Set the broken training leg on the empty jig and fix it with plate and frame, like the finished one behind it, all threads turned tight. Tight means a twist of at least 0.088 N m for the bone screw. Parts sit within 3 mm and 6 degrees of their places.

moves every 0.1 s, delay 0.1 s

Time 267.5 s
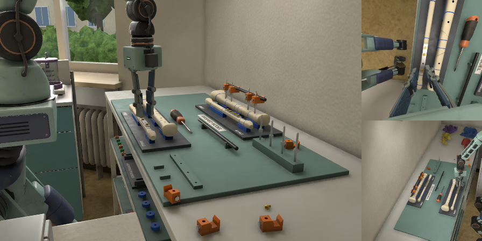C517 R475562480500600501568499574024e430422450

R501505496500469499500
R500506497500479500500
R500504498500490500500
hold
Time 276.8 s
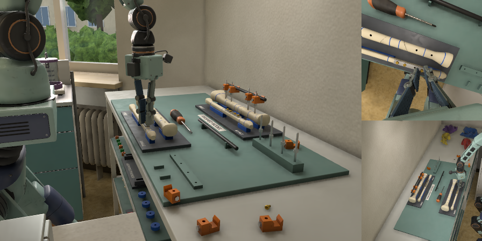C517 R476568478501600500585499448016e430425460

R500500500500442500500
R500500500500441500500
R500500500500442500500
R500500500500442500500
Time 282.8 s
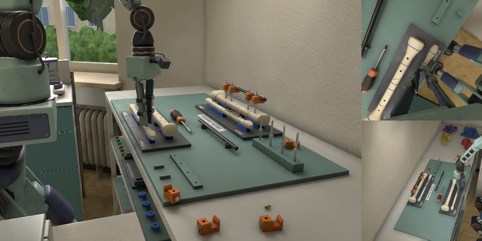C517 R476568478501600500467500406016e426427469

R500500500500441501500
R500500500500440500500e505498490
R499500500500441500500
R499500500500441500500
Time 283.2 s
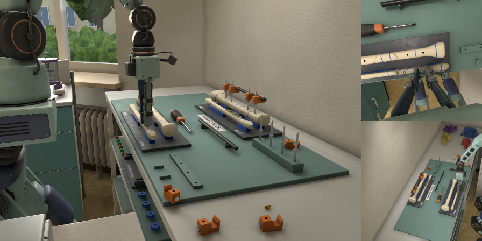C517 R476568478501600500554499416016e429425463

R501500500500442500500
R500500500500441500500
R500500500500442500500
R500500500499441500500
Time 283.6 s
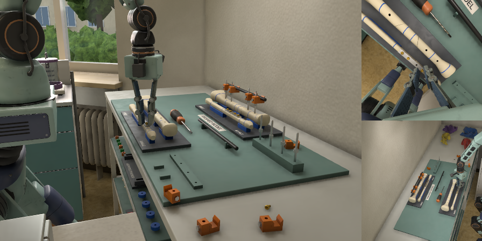C517 R476568478501600501599499489016e432424458

R500500500499442500500
R500500500500440500500
R500500500500441500500
R500500500500446500491
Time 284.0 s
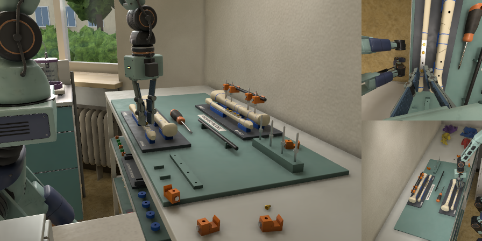C517 R476568478501600501571499570016e435424453

R500500500500466500500e502500497
R500500500500489500500
R500500500500498500500
R500500500500504500500
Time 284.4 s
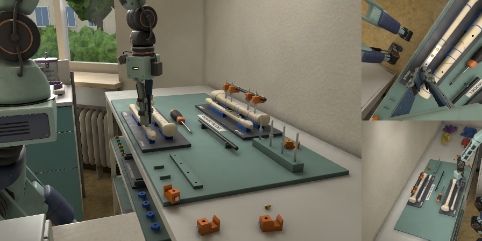C517 R476568478501600501537499593008e436424451

R500500500500525500500
R500500500501547500500
R500500500501557500500
R500500500500559500500
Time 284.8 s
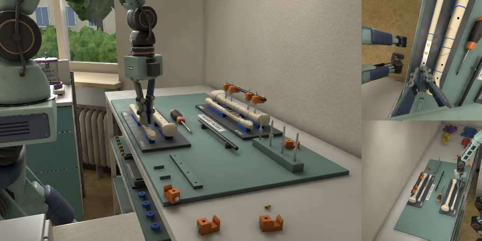C517 R476568478501600501575498566008e435424453

R500501500500560500500
R500500500500559500500
R500500500500560500500e493502513
R500501500500560500500
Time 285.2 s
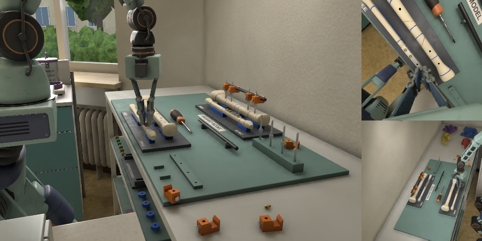C517 R476568478501600500599499483008e433424457

R499500500500559500500
R499500500500558500500
R500501500500558500500
R500500500501559500500e493503514
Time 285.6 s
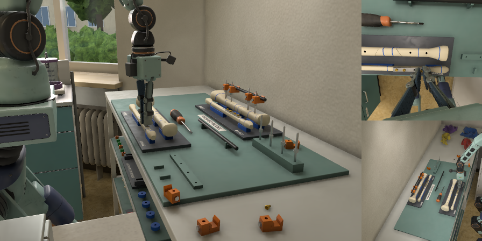C517 R476569478501600500548499412008e430425462

R500500500501559500500
R499501500500560500500
R499500500500559500500
R499500500500558500500
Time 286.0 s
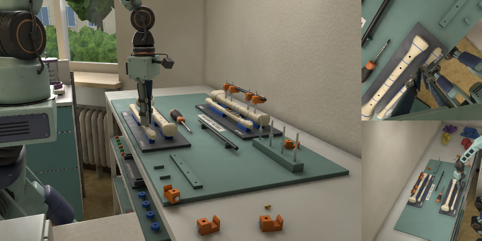C517 R476569478500600500462500408008e427426468

R500500500500560500500
R500501500500559500500e489508520
R500500500500559500500
R499500500500559500500
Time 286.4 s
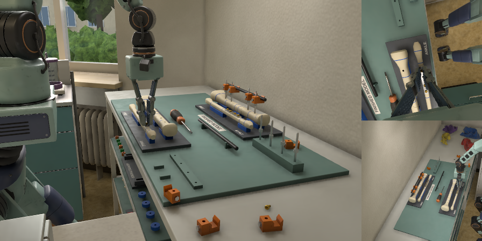C517 R476569478500600500404500472008e423429475

R500501500500559500500
R500501500500559500500
R500500500500559500500e486515526
R500500500500559500500
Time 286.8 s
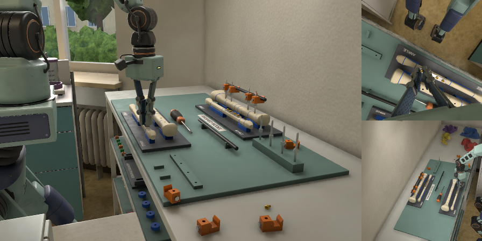C517 R476569478500600501418499557008e418433484

R500501500500559500500
R500501500500555500500
R500500500499534500500
R500500500499512500500
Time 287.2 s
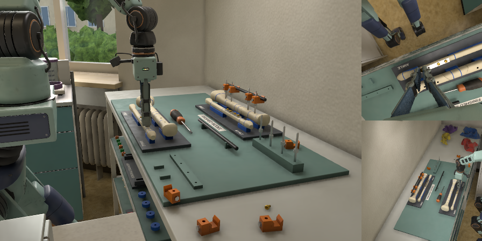C517 R476569478501600501486499599008e412441494

hold
hold
R500500500500499500508
hold
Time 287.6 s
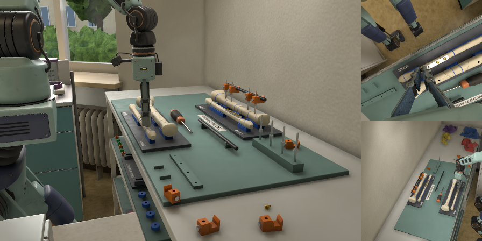C517 R476569478501600501490499600008e411442496

R500501500500500500500
hold
R500500500500487500500
R500500500500463500500
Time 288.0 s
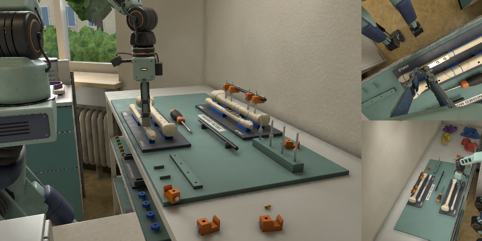C517 R476569478501600501488499599016e411442496

R500500499500447500500
R500500499500441500500
R500500500500441500500e511486478
R500500500500440500500
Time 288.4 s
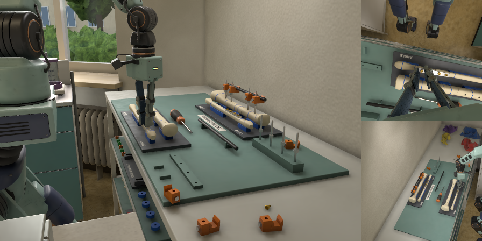C517 R476569478500600501421500562016e416435487

R500500500500441500500
R500500500500442500500
R500500501500441500500
R500500501500442500500
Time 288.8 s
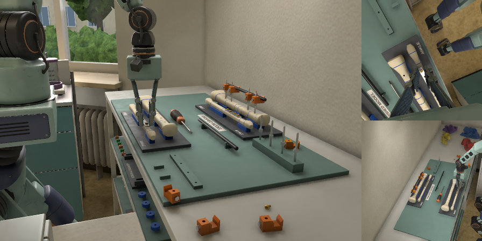C517 R476569478500600501403500477016e421430477

R500499500500442500500
R500499500500441500500e508495486
R500500500500440500500
R500500500499441500500
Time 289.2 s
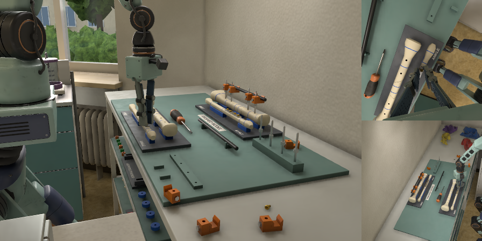C517 R476569478500600500456500410016e425427470

R500500500500441500500
R500500500500441500500
R500500499500442500500
R500500500500441500500
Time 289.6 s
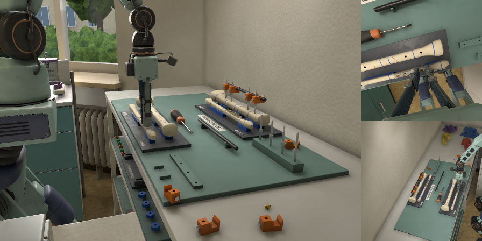C517 R476569478501600500543500410016e429426464

R500500500499441500500
R500500500499441500500
R500500500500442500500e504499491
R500500500500442500500
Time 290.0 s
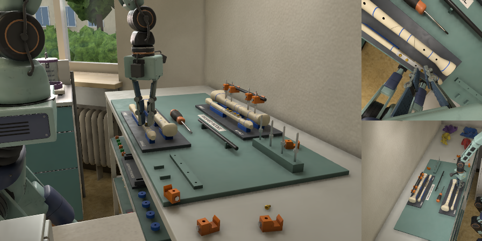C517 R476569478502600500597499478016e432425458

R499500500500441500500
R500500500500442500500
R500499500500442500500
R500499500499442500500
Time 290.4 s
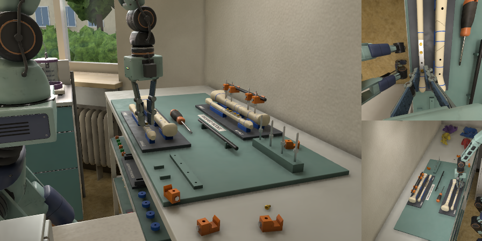C517 R476569478501600501579498562016e434424454

R500500500499455500492
R500500500500478500500
R500500500
hold
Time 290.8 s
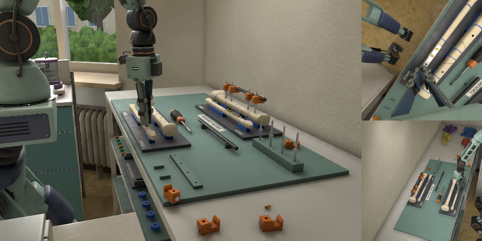C517 R476569478501600501537499593008e436424451

R500500500500514500500
R500500500500537500500
R500500500500553500500
R500500500501559500500e494500513
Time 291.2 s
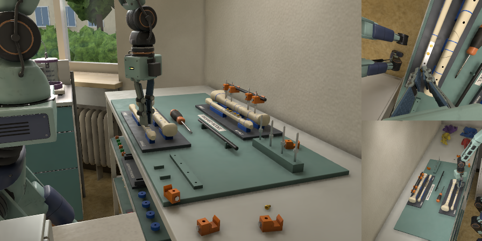C517 R476569478501600501567499574008e435424452

R500500500501560500500
R500500500500559500500
R500500500500560500500
R500500500500559500500
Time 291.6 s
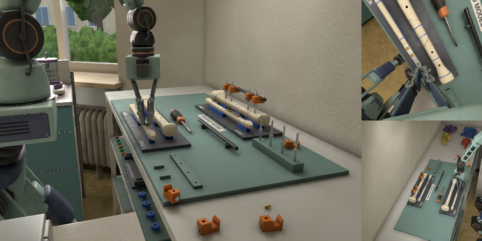C517 R476569478501600500600499494008e433424457

R500500500500559500500
R500500500500559500500
R499500500500559500500
R499500500500559500500e492504514
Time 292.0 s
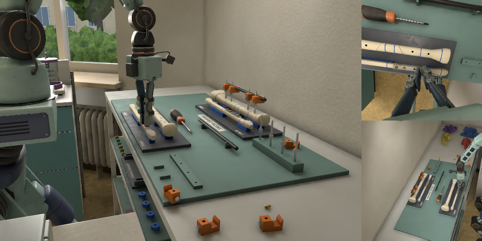C517 R476569478501600500558499418008e430425461

R500501500501559500500
R500501500501559500500
R500500500500559500500
R500500500500559500500e490506518
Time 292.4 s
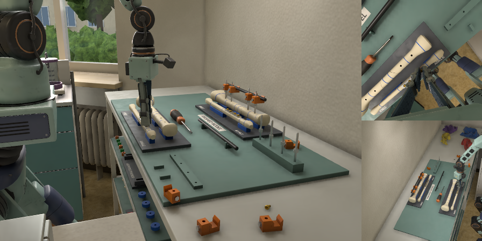C517 R476569478501600500471500404008e427426467

R500500500500558500500
R499500500500558500500
R500500500500560500500
R500500500500560500500
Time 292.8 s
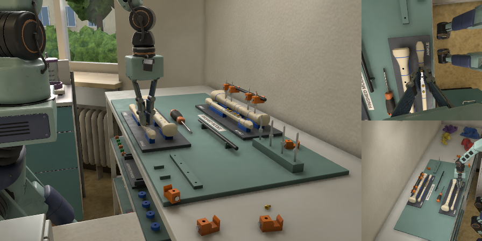C517 R476569478500600500408500462008e423429474

R500500500500559500500
R500501500500559500500e487512523
R500501500500558500500
R500500500500558500500
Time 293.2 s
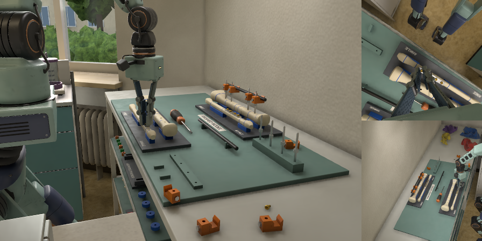C517 R476569478500600501413499548008e418433483

R500500500500559500500
R499500500500559500500
R499500500500546500500
R500500500499522500500
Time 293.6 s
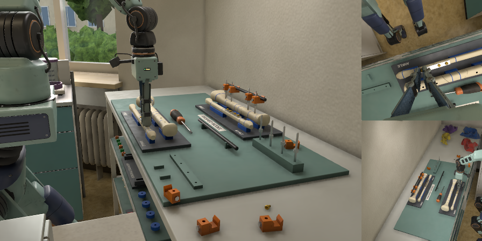C517 R476569478501600502480499598008e413440493

hold
R500500500500500500500
hold
hold
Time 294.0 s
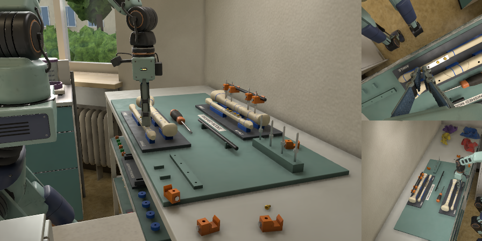C517 R476569478501600501491499600008e411442495

R500500500500500500508
hold
hold
hold
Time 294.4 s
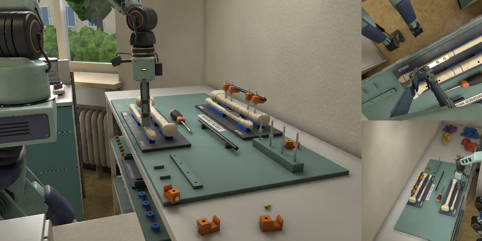C517 R476569478501600501491499600016e411442495

R500500500500486500500e501498498
R500500500500463500500
R500499500500447500500
R500499500500442500500
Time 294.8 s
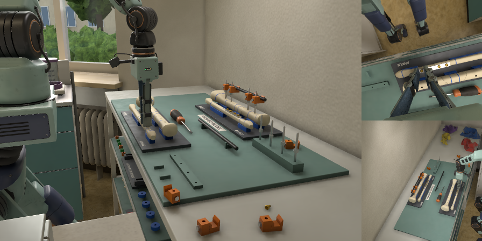C517 R476569478500600501456499590016e413440493

R500500500500440500500
R500500500500440500500
R500500500500441500500
R500499500500442500500
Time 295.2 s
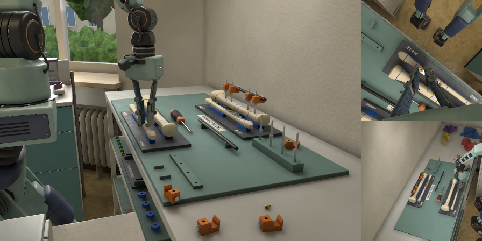C517 R476569478500600501402500521016e419432482

R500499500500442500500
R500500500500441500500e509493484
R500500500500441500500
R500500500500441500500
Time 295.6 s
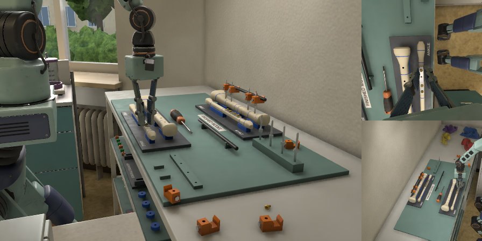C517 R476569478500600500422500437016e423428473

R500500500500442500500
R500500500500441500500
R500500500500441500500
R500500500500442500500
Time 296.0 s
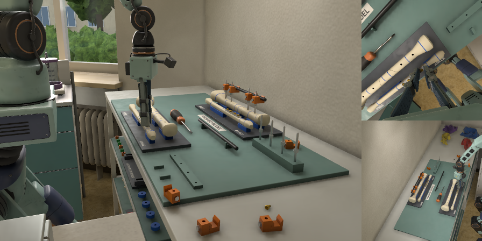C517 R476569478501600500500500400016e427426466

R500500500500441500500
R500500500499442500500e505498492
R500500500499454500484
R500500500500478500500
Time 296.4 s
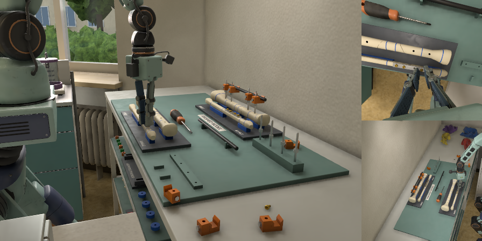C517 R476569478501600500576499435016e430425461

hold
hold
hold
hold
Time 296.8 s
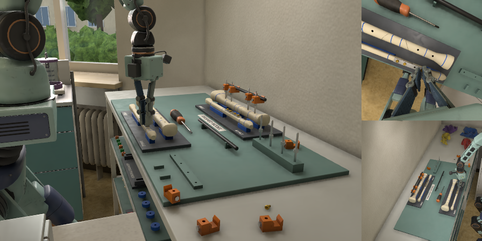C517 R476569478501600500583499444007e431425460

hold
hold
R500501500500523500500
R500501500500545500500
R499501500500554500500
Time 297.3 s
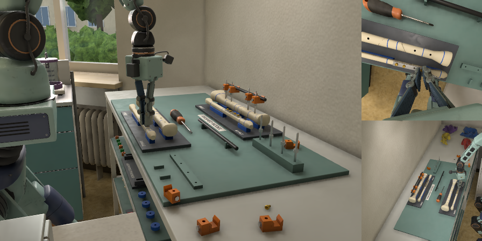C517 R476569478501600500567499426007e431425461

R499501500500553500500
R500501500500553500500e493504514
R500501500501554500500
R500501500500554500500
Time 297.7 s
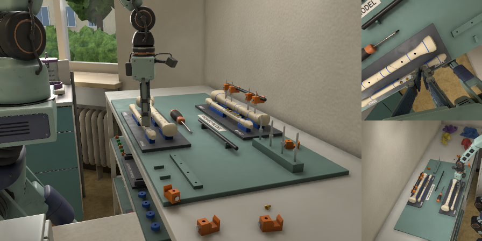C517 R476569478501600500493500400007e428426466

R500501500500554500500
R500501500500553500500e491505517
R500501500500553500500
R500501500500554500500
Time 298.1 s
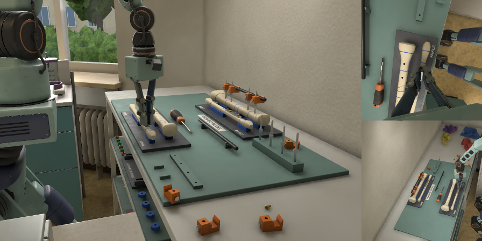C517 R476569478500600500423500436007e424428472

R500501500500552500500
R500501500500541500500
R499501500500529500500
R499501500500523500500
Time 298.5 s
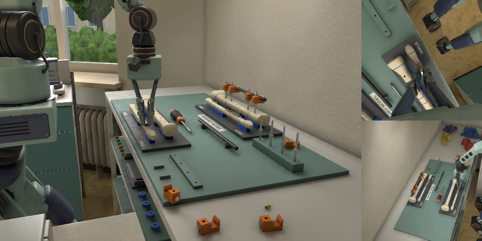C517 R476569478500600501400500500007e421431478

R500501500500522500500e494506512
R500501500500522500500
R500501500500522500500
R500501500500522500500
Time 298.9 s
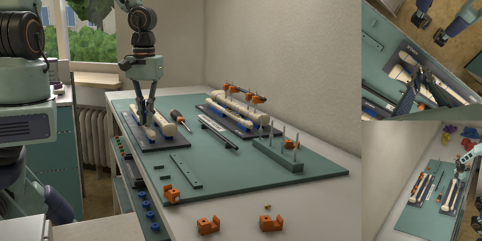C517 R476569478500600501406500533007e419433482

R500501500500521500500
R500500500500494500500
hold
hold
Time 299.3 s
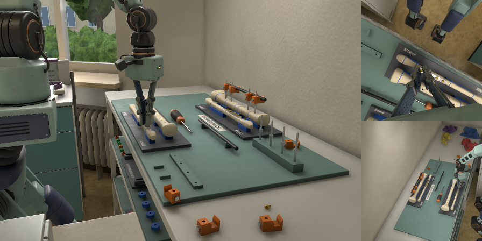C517 R476569478500600501409500542007e418434484

hold
hold
R500500500500500500510
R500500500500500500508
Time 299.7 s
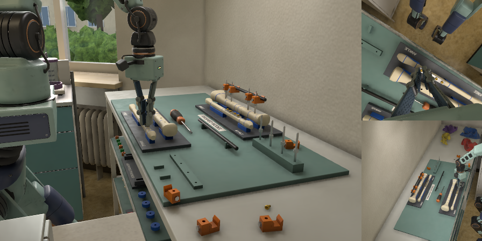C517 R476569478500600501409500541008e418433483

hold
hold
hold
hold
R500491499
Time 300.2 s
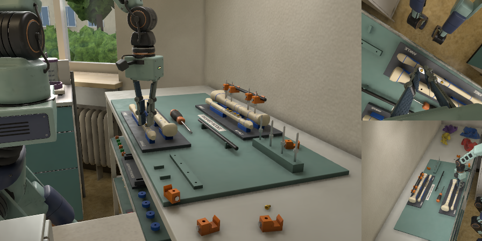C517 R476569478500600501409500541016e418433483

R503482496500498500518
R512479484500490500500
R522481470500481500500
R530488459500471500500
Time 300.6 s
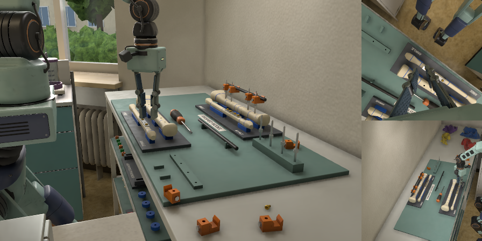C517 R479562473500600501405500531029e417430479

R533496453500463500500
R534502453499457500500
R533504454499454499500e538504482
R532505455500452499500e536506481
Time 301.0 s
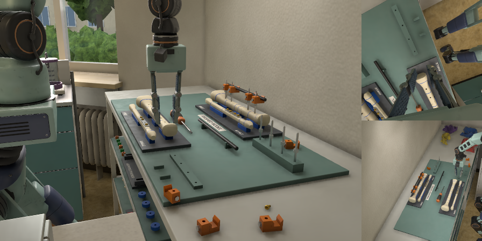C517 R494560453500600501404500474034e431428468

R530504457500453499500e533506478
R529504458499452499500
R529504459499452499500
R529504460500452499500
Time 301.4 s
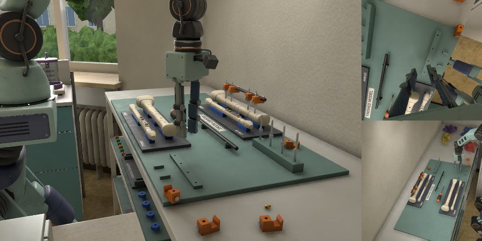C517 R508562435500600501445501417034e447431459

R529504458500451499500
R529504458500452499500
R530504458499453499500
R531505456499453499500
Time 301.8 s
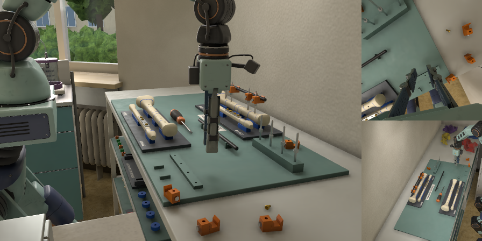C517 R521564417500600501514501401034e460436446

R533505454500453499500e525519467
R533507454500458499500
R532510454500461499500
R528516460500469499500
